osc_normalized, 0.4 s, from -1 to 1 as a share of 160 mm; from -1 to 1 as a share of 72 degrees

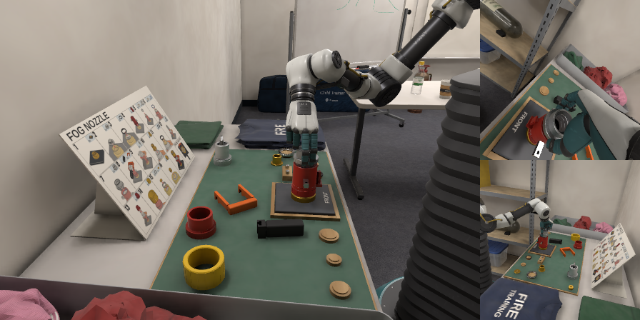R 489 -304 150, 0 0 -100, 70 71 0, 55, tips 15 9 124, 24 79 125, 6 80 125, -10 43 56, -22 42 51. Base. Camera 1085 192 490, -55 -72 -42, -79 62 -2

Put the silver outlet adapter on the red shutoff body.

[0.009, -0.005, 0.001, 0.004, 0.004, -0.384, 0.17, 0.000, 0.000, 0.000, 0.000, 0.000, 0.000, 0.000, 0.000, 0.000, 0.000, 0.000, 0.000, 0.000, 0.000, 0.000, 0.000, 0.000, 0.000]
